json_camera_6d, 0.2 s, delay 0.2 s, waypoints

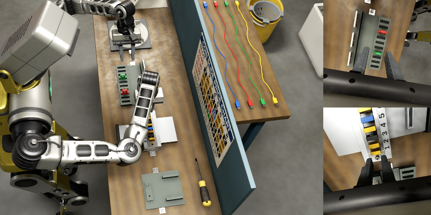R -57 8 1483, -7 52 85, -98 10 -15, 18. L -142 -208 1491, -2 78 63, -98 10 -15, 34. Base. Camera 2166, 8 -53 -85
{"right": {"position": [-0.057, 0.008, 1.483], "rotation": [0.167, 0.846, -0.507, -0.983, 0.104, -0.150], "gripper": 0.018}, "left": {"position": [-0.142, -0.208, 1.491], "rotation": [0.182, 0.622, -0.762, -0.983, 0.101, -0.152], "gripper": 0.034}, "base": [0.000, 0.000, 0.000]}

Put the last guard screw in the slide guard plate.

{"right": {"position": [-0.048, 0.043, 1.454], "rotation": [0.164, 0.846, -0.508, -0.983, 0.097, -0.155], "gripper": 0.018}, "left": {"position": [-0.142, -0.209, 1.491], "rotation": [0.182, 0.622, -0.761, -0.983, 0.101, -0.152], "gripper": 0.034}, "base": [0.000, 0.000, -0.001]}
